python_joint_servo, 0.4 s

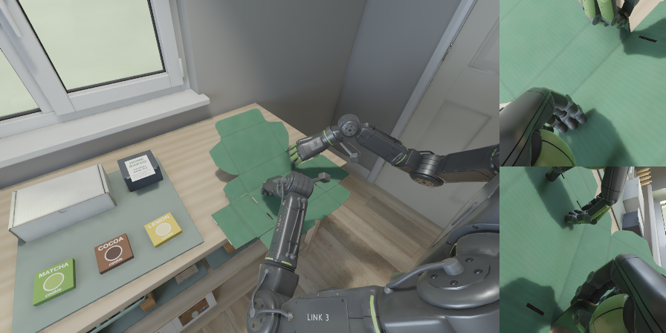R joints 32 24 -31 97 48 -67 -57, 545 -106 840, 49 -8 -87, 16 99 -1, 0, tips 16 44 120, 22 54 124, 5 57 124, -13 59 122, -28 63 109. L joints 30 24 -48 108 17 -76 38, 472 59 797, 1 -4 -100, -96 27 -3, 58, tips 15 -11 124, 21 -84 125, 4 -83 124, -12 -86 122, -27 -88 109. Torso joints 405. Base. Camera 133 454 1425, 58 -45 -68, -60 -80 2
right.servo_j([0.559, 0.420, -0.542, 1.698, 0.840, -1.173, -0.996])
right.gripper.move(0.000)
right.move_thumb(0.016, 0.044, 0.120)
right.move_index(0.022, 0.054, 0.124)
right.move_middle(0.005, 0.057, 0.124)
right.move_ring(-0.013, 0.059, 0.122)
right.move_little(-0.028, 0.063, 0.109)
left.servo_j([0.516, 0.411, -0.837, 1.882, 0.300, -1.335, 0.666])
left.gripper.move(0.058)
left.move_thumb(0.015, -0.011, 0.124)
left.move_index(0.021, -0.084, 0.125)
left.move_middle(0.004, -0.083, 0.124)
left.move_ring(-0.012, -0.086, 0.122)
left.move_little(-0.027, -0.088, 0.109)
torso.move(0.405)
base.move(0.000, 0.000, 0.000)

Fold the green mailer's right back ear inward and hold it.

right.servo_j([0.437, 0.313, -0.552, 1.800, 0.438, -1.195, -0.648])
right.move_thumb(0.021, 0.073, 0.102)
right.move_index(0.020, 0.035, 0.114)
right.move_middle(0.005, 0.048, 0.120)
right.move_ring(-0.012, 0.053, 0.120)
right.move_little(-0.028, 0.060, 0.108)
left.servo_j([0.495, 0.415, -0.847, 1.864, 0.284, -1.307, 0.668])
left.gripper.move(0.060)
left.move_thumb(0.015, -0.010, 0.125)
left.move_index(0.021, -0.085, 0.126)
left.move_middle(0.004, -0.085, 0.125)
torso.move(0.404)
